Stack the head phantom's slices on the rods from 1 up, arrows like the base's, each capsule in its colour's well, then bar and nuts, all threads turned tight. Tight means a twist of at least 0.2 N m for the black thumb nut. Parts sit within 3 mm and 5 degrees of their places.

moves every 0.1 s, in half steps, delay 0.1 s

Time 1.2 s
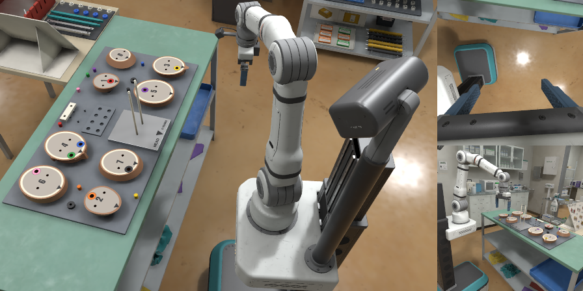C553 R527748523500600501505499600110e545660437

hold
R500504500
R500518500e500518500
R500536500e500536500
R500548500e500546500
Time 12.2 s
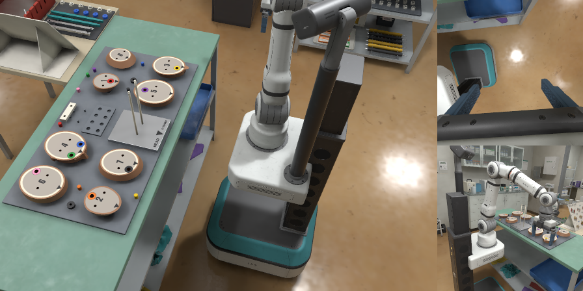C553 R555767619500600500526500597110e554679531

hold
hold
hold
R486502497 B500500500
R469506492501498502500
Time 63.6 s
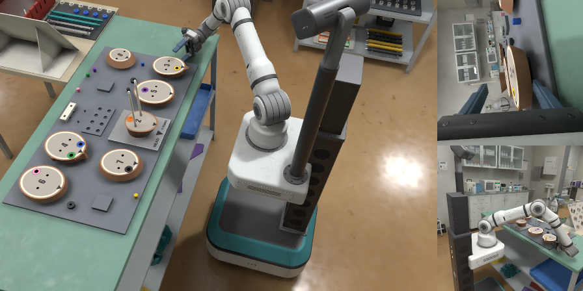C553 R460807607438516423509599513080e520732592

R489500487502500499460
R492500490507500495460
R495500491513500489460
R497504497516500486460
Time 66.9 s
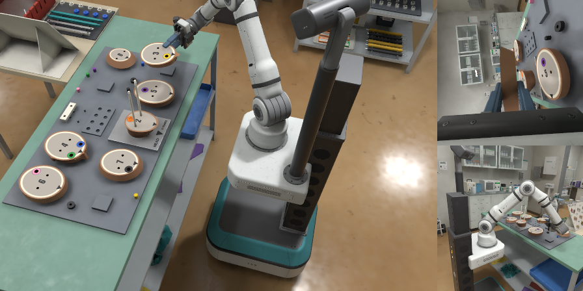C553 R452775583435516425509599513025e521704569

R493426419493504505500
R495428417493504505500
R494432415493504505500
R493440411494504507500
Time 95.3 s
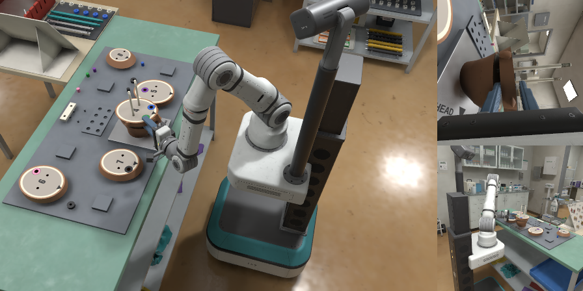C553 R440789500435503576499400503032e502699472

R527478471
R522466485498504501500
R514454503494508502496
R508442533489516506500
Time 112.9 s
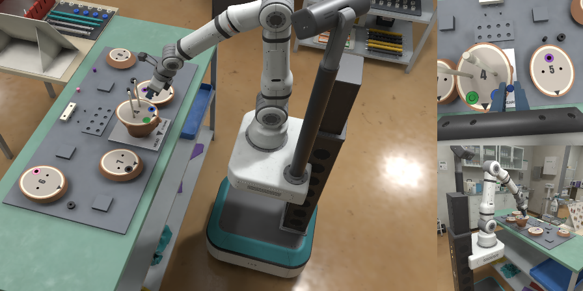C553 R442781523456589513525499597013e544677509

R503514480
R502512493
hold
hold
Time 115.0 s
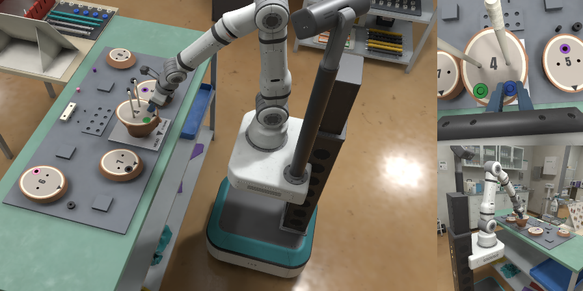C553 R443789517456589511524500597021e540677509

R505458490494500500540
R511448483485500501540
R516446486478502504540
R519452495472502504540
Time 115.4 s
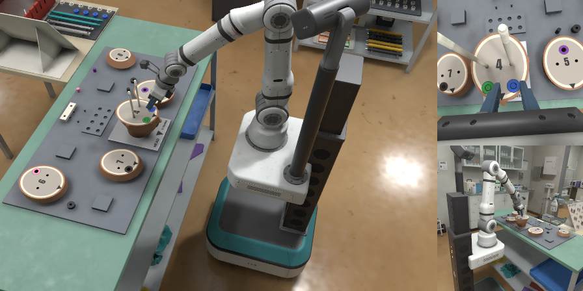C553 R444781515455589506524505597038e547677509

R520458514466502506533
R519466534464502507500
R518476553463500505500
R514484567464500507500
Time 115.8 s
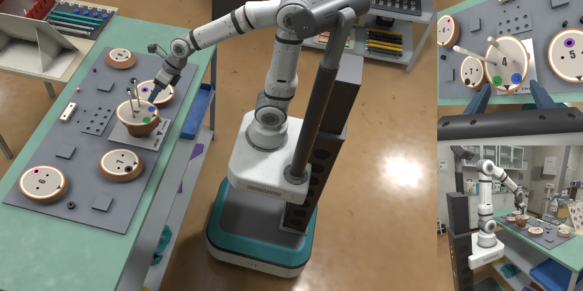C553 R449771518451586487525529592074e557677508

R512494579462500508500
R510502586462502508500
R507510593464502507500
R508518595466500506500
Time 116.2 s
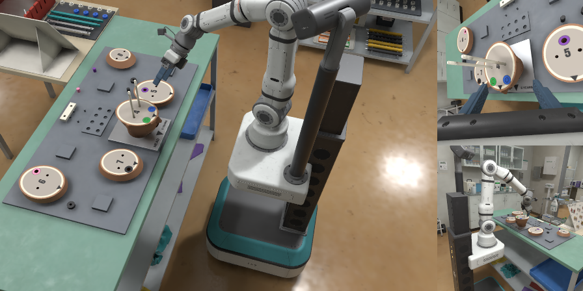C553 R452770534447576464523554581080e549677512

R507524593466500506500
R504532590464502507500
R502538587464502507500
R502544580464502507500
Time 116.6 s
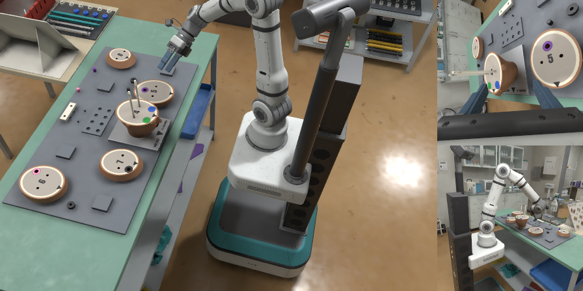C553 R453774554443561446520575564080e534681531

R500550570464502507500
R501554559464502507500
R498560548466500506500
R498562535466500506500
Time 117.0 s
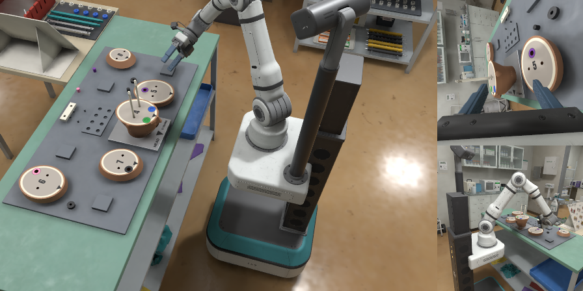C553 R454785570439542432515590541080e523693556

R497562520466502506500
R497558510470502507500
R496544501479502506500
R497528497488500502500
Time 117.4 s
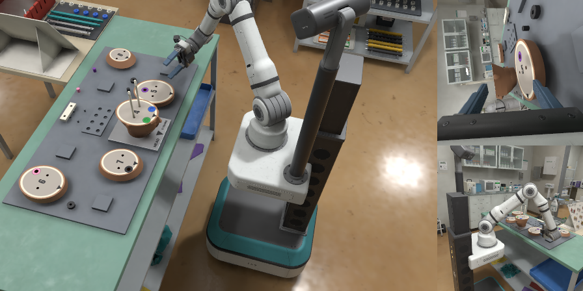C553 R453798575438521425511598518080e516710573

R500512496494500500500
hold
hold
hold
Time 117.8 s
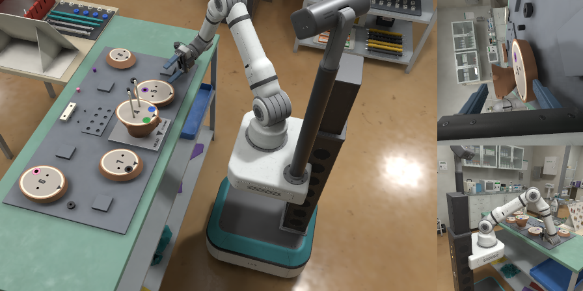C553 R453802575437515424509599512080e514715577

R499510496
R497520497502500499500
R497526497
R497524497
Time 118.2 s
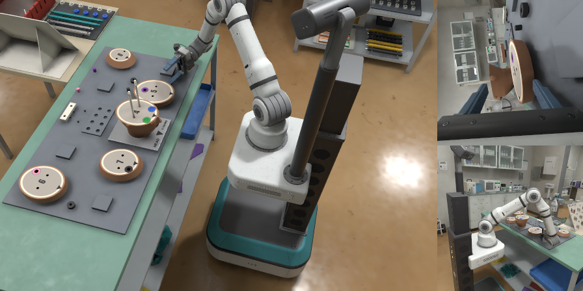C553 R453805575437516424510599513080e513716577

R495514493
R492504490
R487500483
R483500478
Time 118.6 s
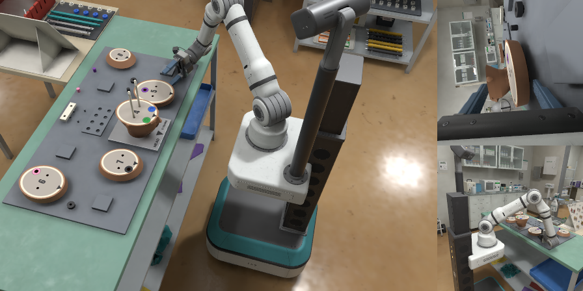C553 R451807573437516424510599513080e512718578

R481500477
R482500479
R485500482
R491500486502500499460
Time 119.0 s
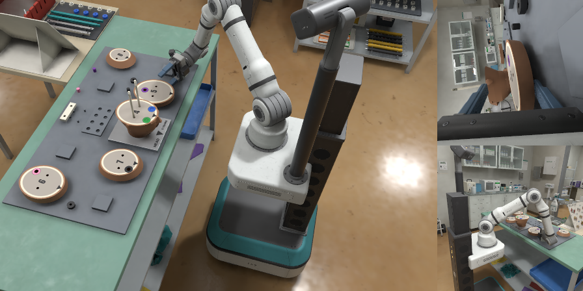C553 R447807568437516424510599513080e509717576

R494500489507500495460
R495500493514500491460
R496504495517500487460
R500506500515500488460
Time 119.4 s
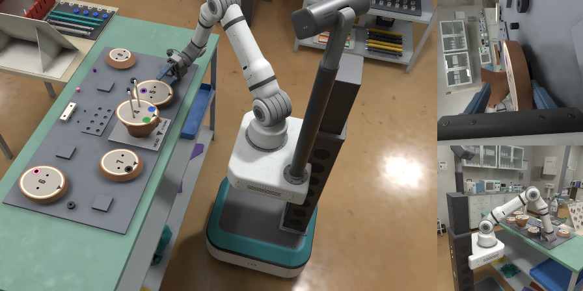C553 R446808567438524425514597519065e508714573

R503510503508500493460
R504510505503500497460
R503506503500500500466
R501502502500500500500
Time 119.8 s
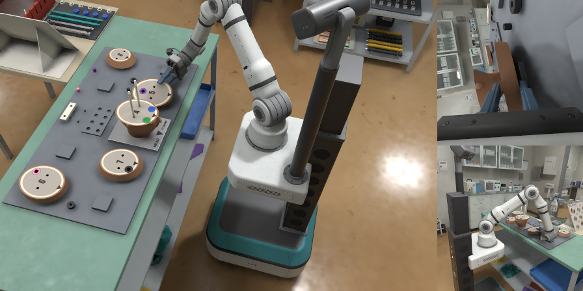C553 R446810567439531427519595525030e509712571

hold
R500502500502500499490
R500502500502500499490
R500498500501500497490
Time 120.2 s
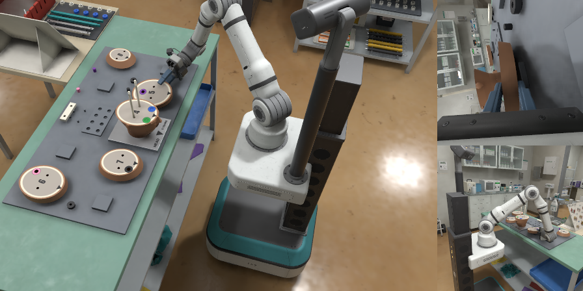C553 R446810567439530427518595524027e509712571

R501488502499500498500
R503472503496500501500
R507452506493502505500
R507436506490502508490
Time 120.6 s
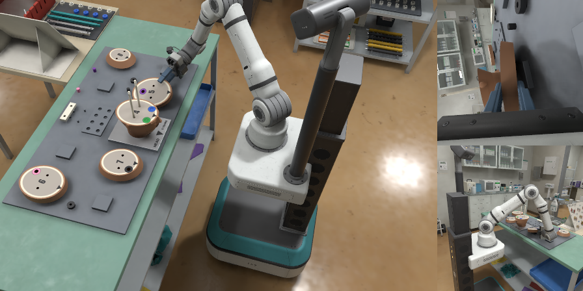C553 R447806567439529426518596523025e510711571

R504438505491500510490
R504458505492500507490
R501478504
hold
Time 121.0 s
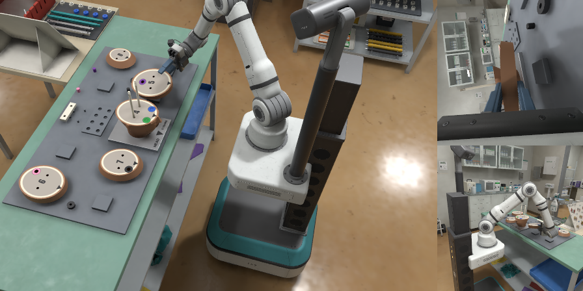C553 R448796569437522425514597518025e513707568

hold
R500498500497500503500
hold
hold
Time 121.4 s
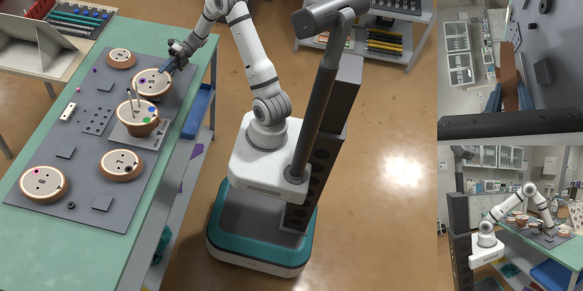C553 R448795568437521425513598517025e514707568

R502484495496500501500
R505466490
R506438483497500503500
R509416478495502504500
